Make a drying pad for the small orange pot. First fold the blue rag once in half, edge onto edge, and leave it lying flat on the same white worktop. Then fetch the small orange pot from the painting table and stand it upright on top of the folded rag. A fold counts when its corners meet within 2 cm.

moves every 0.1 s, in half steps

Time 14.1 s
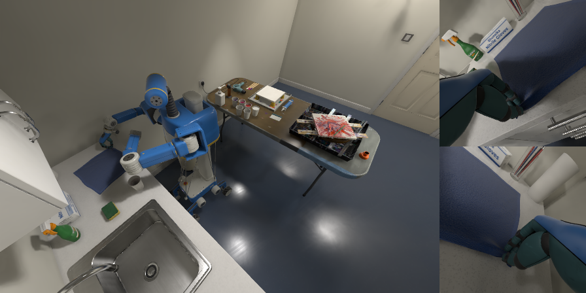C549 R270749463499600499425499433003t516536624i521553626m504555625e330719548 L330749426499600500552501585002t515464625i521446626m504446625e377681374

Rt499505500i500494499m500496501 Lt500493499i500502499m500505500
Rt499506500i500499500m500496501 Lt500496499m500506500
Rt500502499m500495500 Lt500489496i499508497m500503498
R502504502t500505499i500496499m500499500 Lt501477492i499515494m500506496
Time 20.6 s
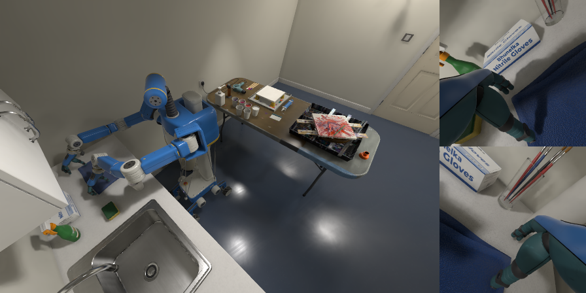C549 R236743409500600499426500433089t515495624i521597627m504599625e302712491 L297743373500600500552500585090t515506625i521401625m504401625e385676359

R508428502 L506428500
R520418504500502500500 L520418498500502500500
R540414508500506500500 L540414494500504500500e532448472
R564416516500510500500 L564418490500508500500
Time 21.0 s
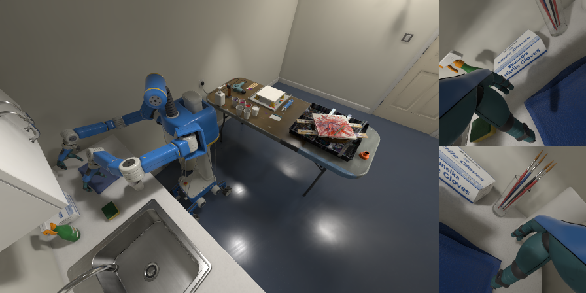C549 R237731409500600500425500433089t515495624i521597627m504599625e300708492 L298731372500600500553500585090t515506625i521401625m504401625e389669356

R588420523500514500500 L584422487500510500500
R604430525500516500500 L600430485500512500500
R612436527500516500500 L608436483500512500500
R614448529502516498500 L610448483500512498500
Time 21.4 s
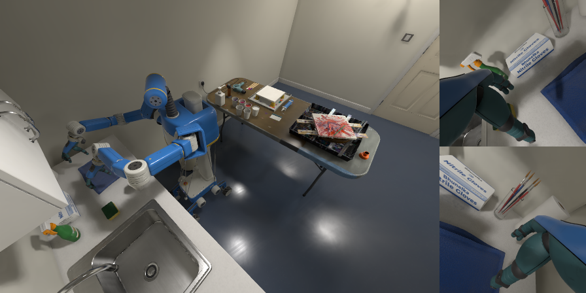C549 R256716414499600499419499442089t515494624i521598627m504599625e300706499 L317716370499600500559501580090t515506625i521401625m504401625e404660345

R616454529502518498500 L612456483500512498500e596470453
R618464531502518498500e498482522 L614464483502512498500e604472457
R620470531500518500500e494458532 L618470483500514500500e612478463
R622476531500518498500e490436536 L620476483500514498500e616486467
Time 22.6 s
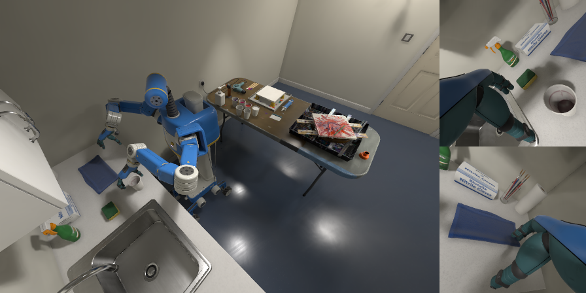C549 R311705428499600500405499468089t515494624i521598627m504599625e298680508 L370705362500600500575500566090t515506625i521401625m504401625e460652333

R500500502500500498500
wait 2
L502498502
hold
R502498502
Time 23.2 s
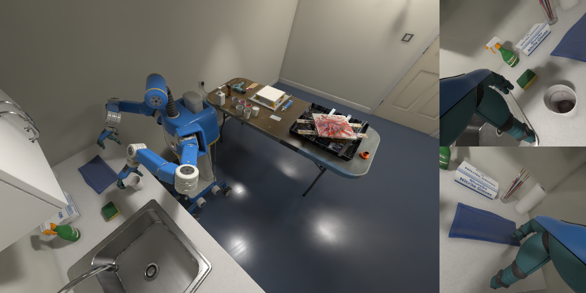C549 R311705428500600500405500468089t515494624i521598627m504599625e298680508 L370705361500600500575500566090t515506625i521401625m504401625e460652334

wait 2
L502498502
B498504506
B496511516
B492520528
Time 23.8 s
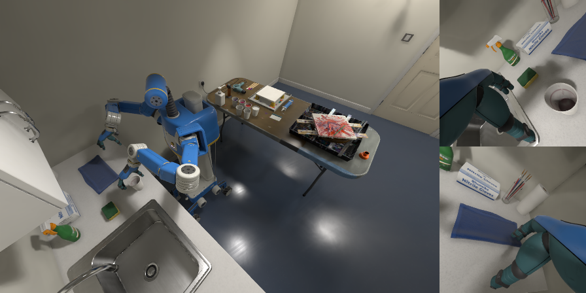C549 R311706427500600500406500466089t515494624i521598627m504599625e299680505 L371705361500600500574500567090t515506625i521401625m504401625e465652333

L512498494 B489527539
B485534550
B482540559
B480545566
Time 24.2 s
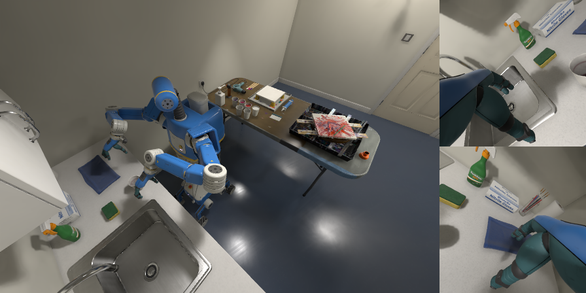C549 R329705407500600500411500455089t515494624i521598627m504599625e308680480 L396705349500600500566500576090t515506625i521401625m504401625e496652334

B477549574
B475552579
B475553581
B474555583
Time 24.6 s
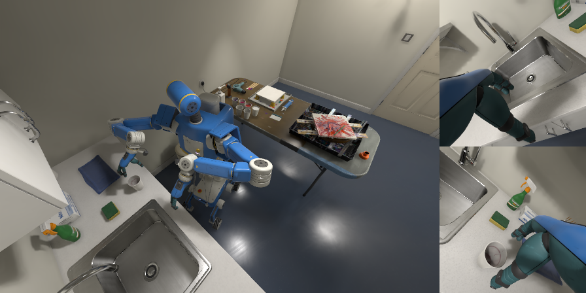C549 R365705379500600500422500437089t515494624i521598627m504599625e329680445 L443705336500600500548500588090t515506625i521401625m504401625e545652343

B474554582
B475552578
B477549575
B479546569
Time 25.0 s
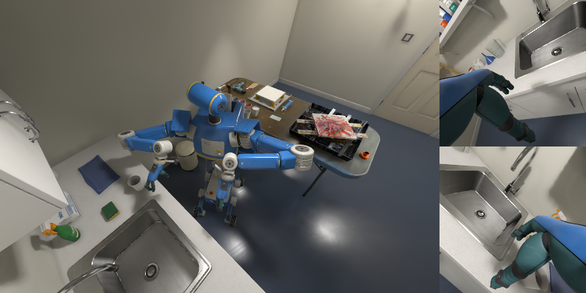C549 R410705357500600500439500421089t515494624i521598627m504599625e359680414 L496705334500600500526500596090t515506625i521401625m504401625e592652364

B482540561
B485534551
B488527541
B492520529
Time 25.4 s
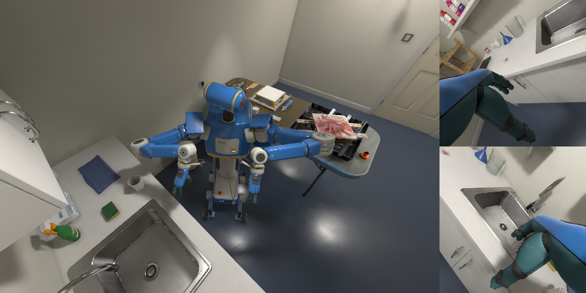C549 R448705348499600500454500411089t515494624i521598627m504599625e382680398 L537705341499600500509500600090t515506625i521401625m504401625e620652383

B495512518
B499505509
B503506509
B507513518
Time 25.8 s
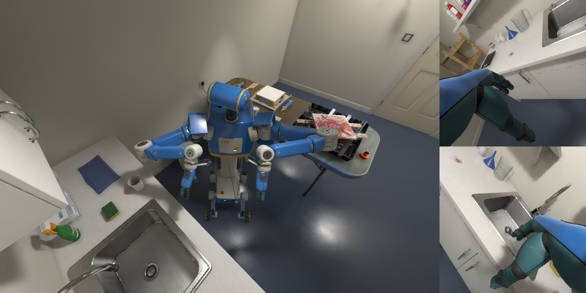C549 R455705347500600500458500409089t515494624i521598627m504599625e388680394 L544705343500600500504500600090t515506625i521401625m504401625e626652388

B510524530
B514533542
B518541553
B520547562
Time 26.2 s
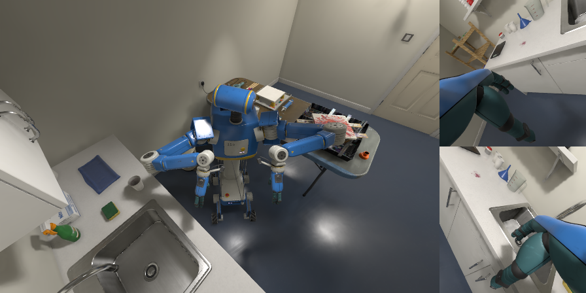C549 R478705335501600500468500405089t515494624i521598627m504599625e409680373 L567705341501600500493500600090t515506625i521401625m504401625e647653397

B521553570
B523557575
B524558578
B524560582
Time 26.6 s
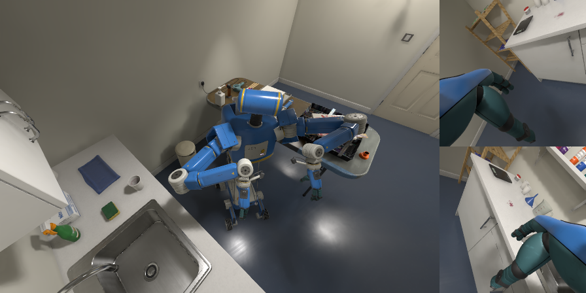C549 R523705323500600500486500401089t515494624i521598627m504599625e453680344 L609705345500600500475500597090t515506625i521401625m504401625e679652418

B524561581
B524560580
B523556575
B520551569
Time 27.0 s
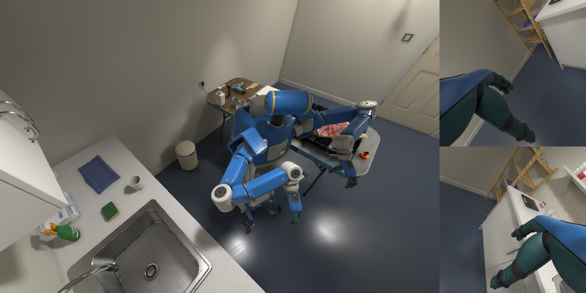C549 R586705319500600500512500401089t515494624i521598627m504599625e504680324 L663706363500600500451500587090t515506625i521401625m504401625e709652446

B519546561
B517540553
B514531542
B510523531
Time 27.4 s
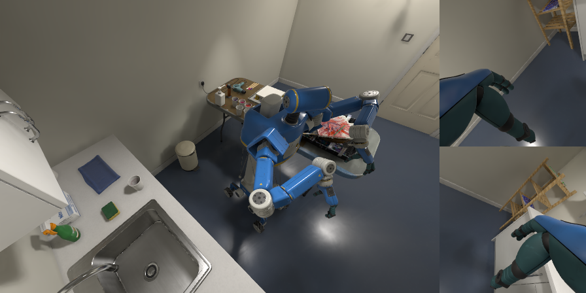C549 R624705326500600500528500404089t515494624i521598627m504599625e542680317 L693705382500600499438500578090t515506625i521401625m504401625e725652470

B506513518
hold
hold
hold
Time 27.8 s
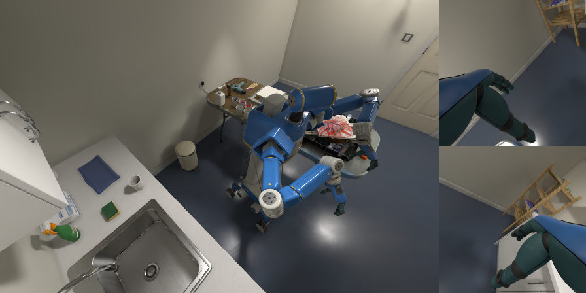C549 R631705328500600500531500405089t515494624i521598627m504599625e549680316 L699705386500600499435500576090t515506625i521401625m504401625e728652474

hold
hold
hold
hold
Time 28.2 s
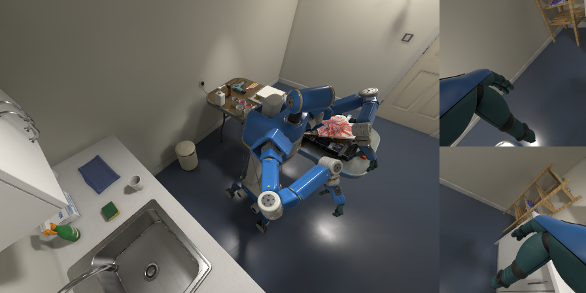C549 R630705327500600500531500405089t515494624i521598627m504599625e550680316 L698705385500600500435500576090t515506625i521401625m504401625e727652475

hold
hold
hold
hold
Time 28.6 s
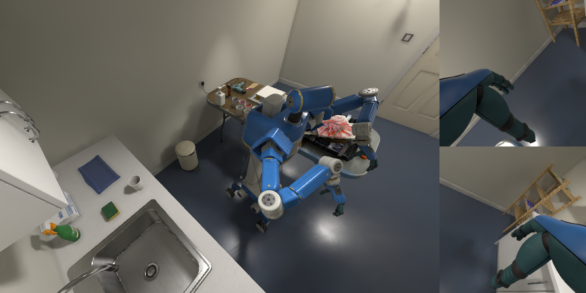C549 R630705327500600500531500405089t515494624i521598627m504599625e550680316 L698705385500600500435500576090t515506625i521401625m504401625e728652475

L516502514500498500500
L534508530500496500500
L560518550500494500500
L576522564500492500500
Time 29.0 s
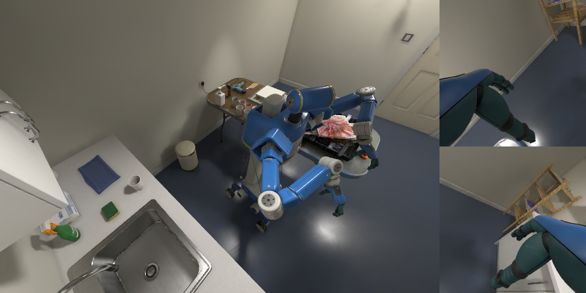C549 R630705327500600500531500405089t515494624i521598627m504599625e550680316 L704707389500600500434500575090t515506625i521401625m504401625e727654483

L590526573500492500500
L594528577500492500500
L596530577500492500500
L596528579500490500500
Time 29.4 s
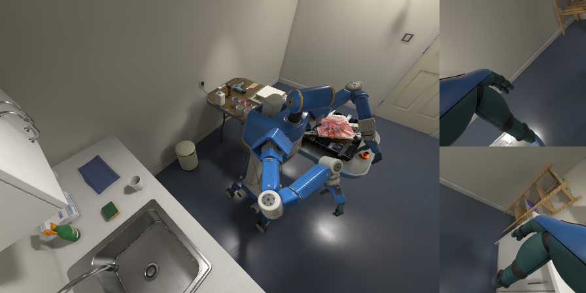C549 R630705327500600500531500405089t515494624i521598627m504599625e550680316 L721713403500600500430500571090t515506625i521401625m504401625e719656504

L596528577500490498500
L596528577500490498500
L596528577500490498500
L596528577500490500500
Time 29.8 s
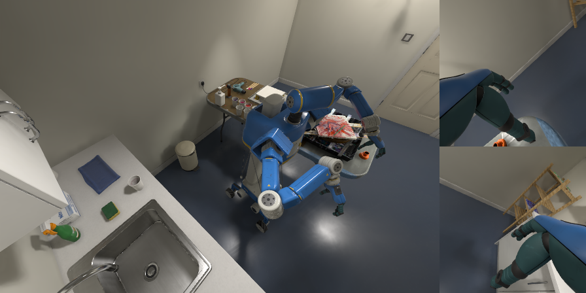C549 R630705327500600500531500405089t515494624i521598627m504599625e550680316 L740719418500600500425500566090t515506625i521401625m504401625e709655516

L594528577500490500500
L594528575500490500500
L596528577500490498500e488504514
L596530577500490498500e494508510
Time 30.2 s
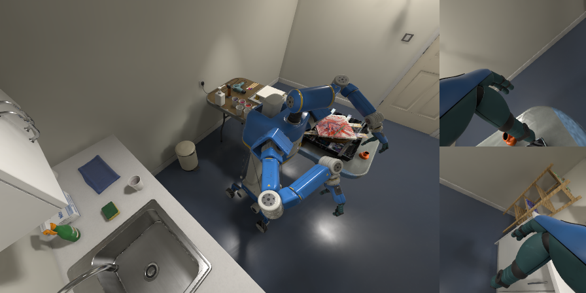C549 R630705327500600500531500405089t515494624i521598627m504599625e550680316 L759725432500600500421500561090t515506625i521401625m504401625e705655521

L594532575500490498500
L594540575500490500500
L588548571500492500500
L586558569500492500500
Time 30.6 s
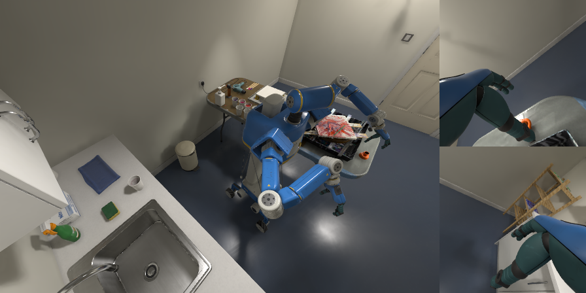C549 R630705327500600500531500405089t515494624i521598627m504599625e550680316 L777733447500600500418500557090t515506625i521401625m504401625e706656520

L578568564500492498500
L574576558500492498500
L566588554502494498500
L560594548502494500500
